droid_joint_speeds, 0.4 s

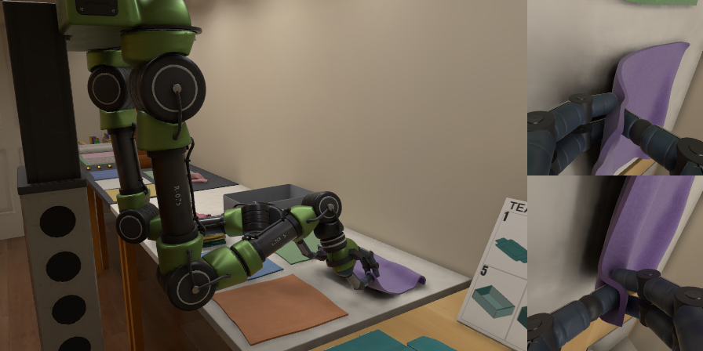R joints 1 -4 116 -16 -99 -24, 556 -256 58, 77 0 -64, 58 43 69, 0, tips 0 -3 140, 12 6 144, -12 7 144. L joints -41 -2 102 -61 -38 -111, 556 -66 59, 64 -18 -74, 76 0 65, 0, tips 0 4 141, 12 -6 143, -12 -6 144. Torso joints 589. Base. Camera -153 -1022 538, 47 86 -21, 88 -48 -3

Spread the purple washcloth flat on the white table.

[0.02, -0.11, 0.04, 0.06, 0.05, 0.08, 1.00, 0.000, 0.000, 0.000, 0.000, 0.000, 0.000, 0.000, 0.000, 0.000, -0.08, -0.09, -0.01, -0.21, -0.03, 0.24, 1.00, 0.000, 0.000, 0.000, 0.000, 0.000, 0.000, 0.000, 0.000, 0.000, 0.000, 0.000, 0.000, 0.000]
